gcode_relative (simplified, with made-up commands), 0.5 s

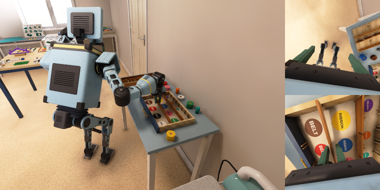R 87 -637 45, 0 0 -100, 57 -82 0, 22. L 366 16 303, 0 0 -100, 0 -100 0, 110. Base. Camera -846 -826 720, 80 27 -54, 31 -95 -2

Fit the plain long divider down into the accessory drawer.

T1 G91 G1 X0.2 Y0.3 Z-1.1 A0.0 B0.0 C0.0 S0.0
